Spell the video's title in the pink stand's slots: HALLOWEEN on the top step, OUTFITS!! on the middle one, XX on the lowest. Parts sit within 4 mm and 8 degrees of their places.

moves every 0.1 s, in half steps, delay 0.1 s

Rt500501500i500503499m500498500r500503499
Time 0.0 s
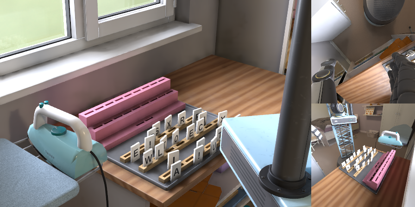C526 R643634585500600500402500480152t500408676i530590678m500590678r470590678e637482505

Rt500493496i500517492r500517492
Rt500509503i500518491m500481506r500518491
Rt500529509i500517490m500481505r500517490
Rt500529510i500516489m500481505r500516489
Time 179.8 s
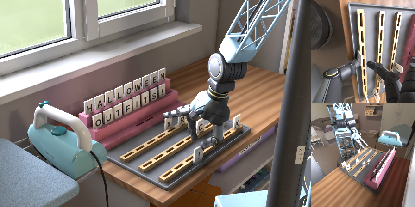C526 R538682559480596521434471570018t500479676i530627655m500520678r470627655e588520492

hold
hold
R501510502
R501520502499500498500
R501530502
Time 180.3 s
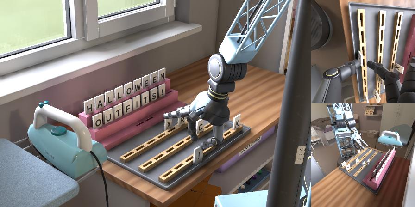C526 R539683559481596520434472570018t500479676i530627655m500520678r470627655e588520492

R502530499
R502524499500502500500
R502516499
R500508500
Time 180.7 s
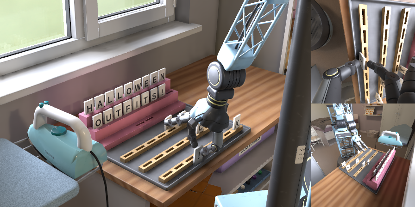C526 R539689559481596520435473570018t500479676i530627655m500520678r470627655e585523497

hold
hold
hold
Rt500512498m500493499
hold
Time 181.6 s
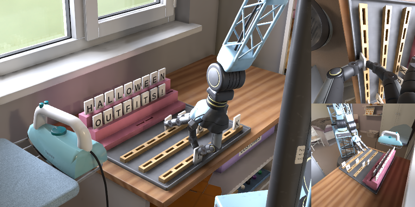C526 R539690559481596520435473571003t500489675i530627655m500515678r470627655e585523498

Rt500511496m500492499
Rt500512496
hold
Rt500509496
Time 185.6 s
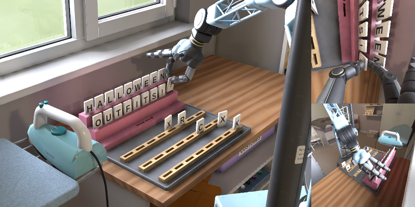C526 R521673659460588526435453559002t500493675i530627655m500518681r470627655e594563547

R504508498505500507500
R503508501
R501510502
R501508502
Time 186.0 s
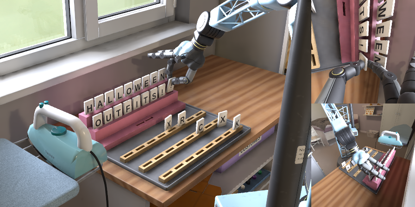C526 R522674659457586528436449558002t500493675i530627655m500518681r470627655e597564548

R499508503498500496500
R496508502498502490500
R489510500498502484500
R489506500499502483500
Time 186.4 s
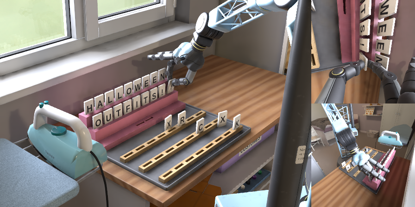C526 R522676660459587527435452559002t500493675i530627655m500518681r470627655e595565548

R491506499501500487500
R496504500501500491500
hold
hold
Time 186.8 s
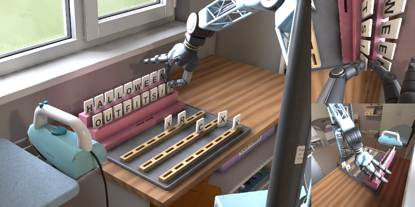C526 R520677660468591527431458559001t500493674i530627655m500518681r470627655e587564547

hold
Rt500491500i500493506m500505499r500493506
Rt500493498i500491508r500489509
Rt500493498m500505499r500489509
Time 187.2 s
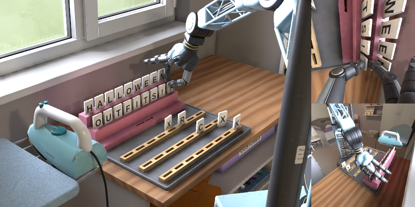C526 R520677660468591527431458559003t500492674i530625657m500518680r470625657e586564547

Rt500492500i500499500m500504498r500489508
Rt500495502m500501498r500488508
Rm500499498r500488507
Rt500498502m500498500r500488507
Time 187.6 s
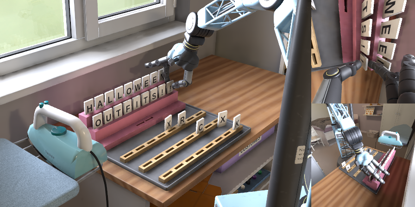C526 R520677660468591527431458559017t500483674i530614666m500523678r470605672e586564547

Rt500498501i500505496r500487506
Rt500498501r500487506
Rr500487505
Rr500487504
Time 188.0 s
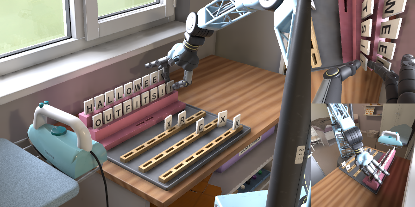C526 R520677660468591527431458559017t500481675i530614666m500521678r470588681e586564547

Rt500499500i500505496r500486504
R500496500r500486503
R500482500i500503497r500486503
R499462498r500486502
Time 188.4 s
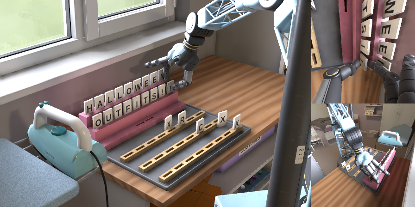C526 R520677660468591527431459559018t500480676i530617664m500521678r470571686e586564547

R498434496i500502498r500486502
R498418490499498498500i500505496r500486501
R496436454496494495500i500505496r500486501
R491470417495492493500r500486500
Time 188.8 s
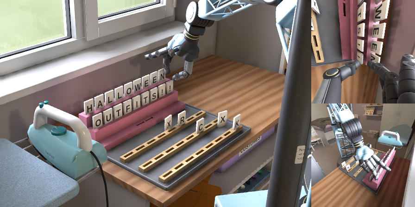C526 R520666659469591527431459559018t500480676i530614666m500521678r470553689e586559543

R490504394492490492500r500486500
R491522391492490490500r500486499
R492538393491490489500r500486499
R488542394492490490500r500486498
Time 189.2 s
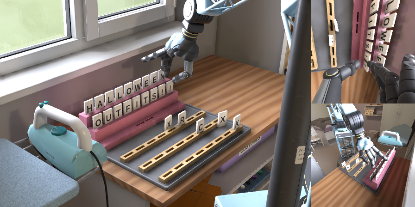C526 R518664640472594521425465556018t500480676i530615665m500521678r470536689e586548534

R491546400492490492500r500486497
R494546407493492494500r500486497
R495544422r500487496
R494536440r500488496
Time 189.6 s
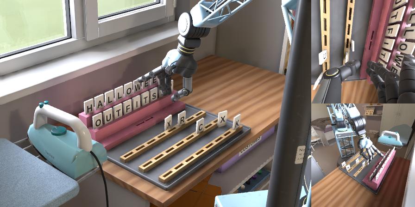C526 R517673619476596516420471552018t500480676i530615665m500521678r470519686e584542527

R497530462r500491497
R499522481r500493497
R501512491r500495497
Rr500496497
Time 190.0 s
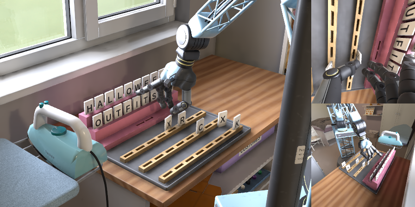C526 R516680610476596515419472552018t500480676i530615665m500521678r470506682e583541526

Rr500496497
Rr500496497
Rr500496497
Rr500496497
Rr500497497
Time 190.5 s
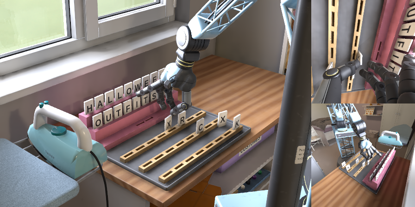C526 R516680610476596515419472552018t500480676i530615665m500521678r470498676e583541526

Rr500497497
Ri500504496r500504499
Ri500496503r500497497
Ri500499501r500496496
Ri500490506r500494495
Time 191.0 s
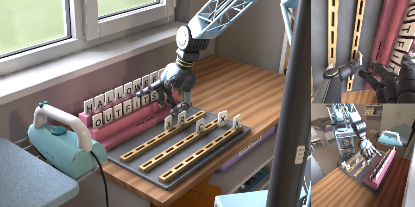C526 R516680610476596514419472552018t500480676i530612667m500521678r470496672e583541526

Ri500488507r500496496
Ri500488507r500496496
Ri500487506r500496496
Ri500487506r500497496
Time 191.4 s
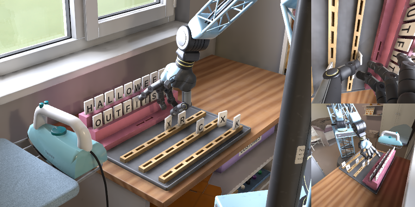C526 R516680610476596514419472552018t500480676i530600675m500521678r470490667e583541526

Ri500487505r500497496
Ri500487505r500498496
Ri500487504r500498496
Ri500486504r500498496
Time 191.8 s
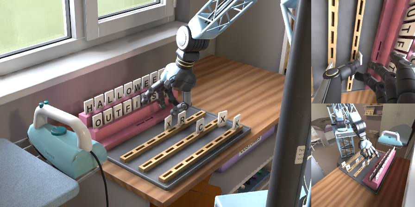C526 R516680610476596514419472552018t500480676i530583681m500521678r470486661e583541526

Ri500486503r500498496
R500502500i500486503r500498496
R500512500i500486502r500498496
R500526500i500486502r500498496
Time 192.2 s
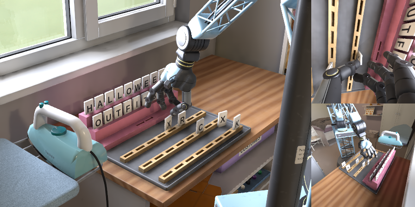C526 R516680610476596515419472552018t500480676i530566686m500521678r470484656e583541526

R500536500i500486501r500498496
R500538500502502499500i500486501r500498496
R500530500i500487500r500498496
R499520498i500490499r500499496
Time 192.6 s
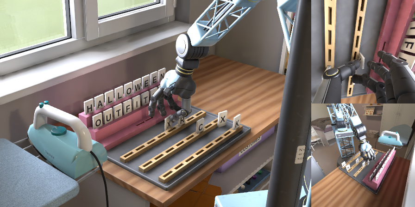C526 R516687610477596515420472553018t500480676i530549687m500521678r470481651e581544528

R502510499i500493499r500499496
Ri500494499r500499496
R500500500i500495499r500499496
Ri500495499r500499496
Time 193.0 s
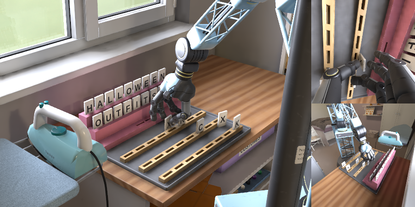C526 R516689610477596515420472553018t500480676i530539686m500521678r470480646e580545529

Rt500512498i500505498m500495501r500499496
Ri500488498m500493500r500499497
Ri500487498m500492500
Ri500487498m500491498
